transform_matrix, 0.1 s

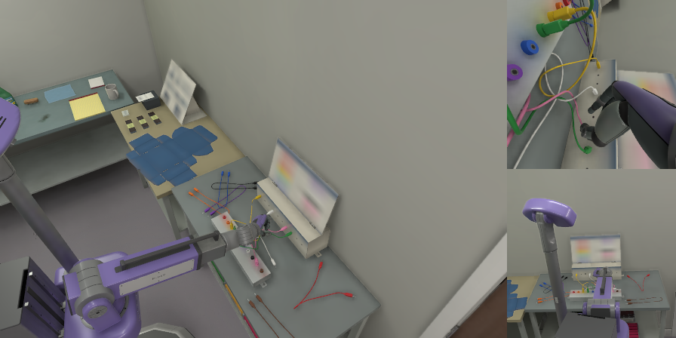R 728 210 89, 65 -8 -76, 20 98 7, 8, tips 15 28 122, 15 67 123, 7 36 87, -9 32 78, -18 33 71. Base. Camera 400 -661 1392, 21 68 -70, 95 -32 -3
matrix: -0.734 0.201 0.649 0.728 0.200 0.977 -0.076 0.210 -0.649 0.074 -0.757 0.089; gripper: 0.008; thumb: 0.015 0.028 0.122; index: 0.015 0.067 0.123; middle: 0.007 0.036 0.087; ring: -0.009 0.032 0.078; little: -0.018 0.033 0.071
base: 0.000 0.000 0.000

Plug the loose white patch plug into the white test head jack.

matrix: -0.762 -0.060 0.645 0.726 -0.152 0.984 -0.088 0.200 -0.630 -0.165 -0.759 0.088; thumb: 0.016 0.028 0.121; ring: -0.009 0.031 0.078
